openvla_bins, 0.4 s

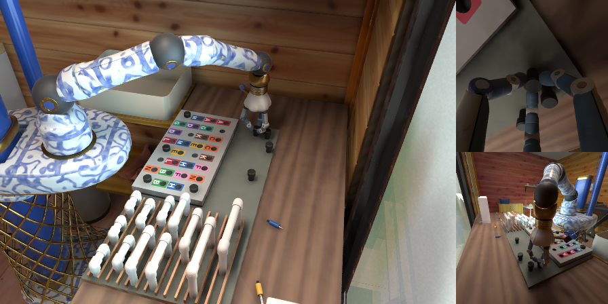R 100 -88 1433, 0 76 65, 100 -5 6, 18, tips 0 -16 145, 16 10 145, -15 9 146. Base. Camera 920, 1 -76 -65

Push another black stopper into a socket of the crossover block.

98 106 105 128 128 128 42 128 128 128 128 128 128 128 128 128 128 128 128
